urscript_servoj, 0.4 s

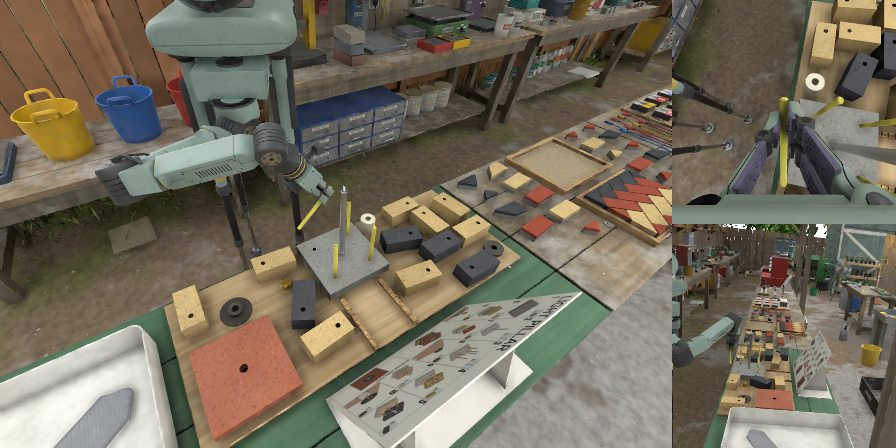R joints 43 94 -68 127 -52 77 -38, 479 237 174, -34 46 -82, 81 59 0, 9. Torso joints 618. Base. Camera 1145 189 715, -70 9 -70, 12 99 1
servoj([0.7464, 1.6400, -1.1886, 2.2158, -0.9004, 1.3498, -0.6695])
rq_move(236)
set_torso([0.618])
set_base([0.000, 0.000, 0.0000])

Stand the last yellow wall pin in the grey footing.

servoj([0.9020, 1.5817, -1.3693, 2.1268, -0.4967, 1.2708, -1.1884])
rq_move(255)
set_torso([0.616])
set_base([0.000, 0.000, 0.0003])
